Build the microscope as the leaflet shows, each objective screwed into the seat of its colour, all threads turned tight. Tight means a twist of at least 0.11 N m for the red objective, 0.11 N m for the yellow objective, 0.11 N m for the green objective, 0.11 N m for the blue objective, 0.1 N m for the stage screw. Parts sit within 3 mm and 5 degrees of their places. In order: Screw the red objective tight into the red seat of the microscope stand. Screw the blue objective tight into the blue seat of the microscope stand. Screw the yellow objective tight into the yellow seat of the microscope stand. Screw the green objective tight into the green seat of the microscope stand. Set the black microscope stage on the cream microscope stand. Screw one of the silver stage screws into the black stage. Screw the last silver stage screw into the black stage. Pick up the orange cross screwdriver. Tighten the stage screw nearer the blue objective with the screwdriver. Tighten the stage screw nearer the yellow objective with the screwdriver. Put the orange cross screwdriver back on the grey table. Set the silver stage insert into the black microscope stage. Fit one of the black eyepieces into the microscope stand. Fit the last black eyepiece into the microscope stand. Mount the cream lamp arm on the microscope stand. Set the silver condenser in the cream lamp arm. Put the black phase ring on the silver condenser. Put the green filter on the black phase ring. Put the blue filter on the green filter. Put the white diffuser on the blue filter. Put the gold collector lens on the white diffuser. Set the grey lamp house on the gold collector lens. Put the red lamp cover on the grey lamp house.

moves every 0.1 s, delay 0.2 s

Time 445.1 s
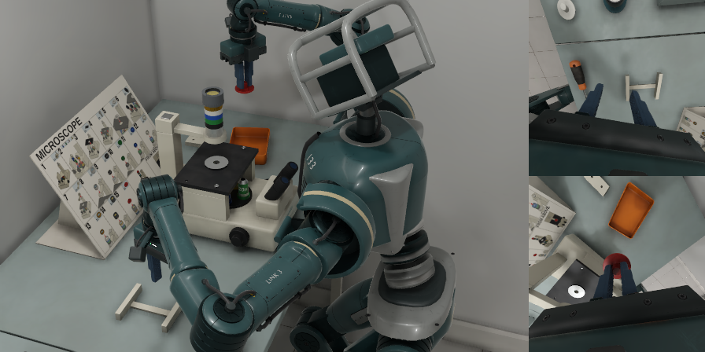C534 R485725674500600503577498563015e552696695 L452753517500600499420500560048e484712450

R482467462500488500500e479464473
R484468459500489500500e482465470
R486469457499489501500e482470469
R488472455500490501500e481477470
R491475455500491500500e480482472
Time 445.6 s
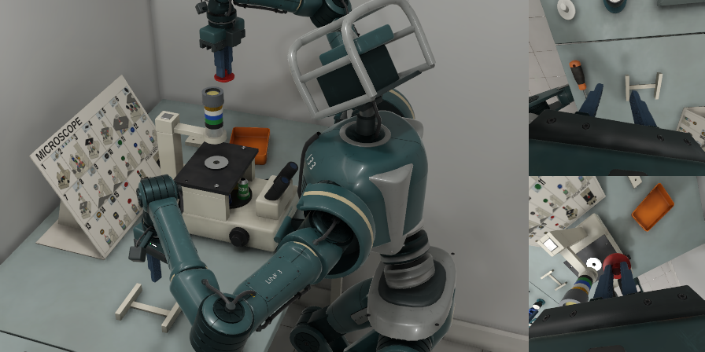C534 R474707654500600502562498579015e539677682 L452753517500600499420500560048e484712450

R495480456500493500500e483485474
R497488460500495500500e487489479
R499499471499496500500e492495487
R500507483499497500500
R501507493
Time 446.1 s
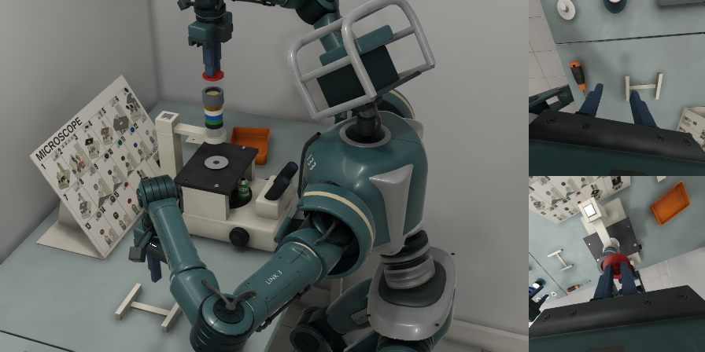C534 R470695631499600503549498587015e530667667 L452753517500600499420500560048e484713450

hold
hold
hold
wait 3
R499504501
R499507502
